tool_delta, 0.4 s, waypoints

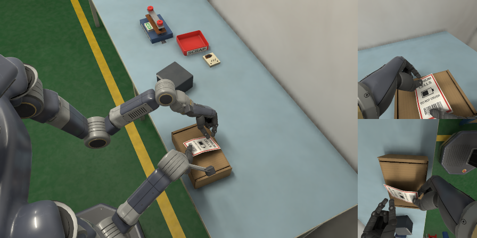R 33 933 516, 23 34 91, -8 94 -33, 0, tips 15 39 124, 17 50 125, 6 45 63, -10 43 56, -22 42 51. L 106 920 571, 23 87 -44, -89 0 -46, 0, tips 15 -38 125, 16 -57 126, 6 -43 74, -10 -40 66, -22 -39 59. Base. Camera 1032, 0 82 57, 100 1 0

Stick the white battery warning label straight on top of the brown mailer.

R499509504492500500500t501510497i502489496m500500500r500499500l500500500 L506504521500500500500t500500500i500500500m500500500r500500500l500500500 B500500500
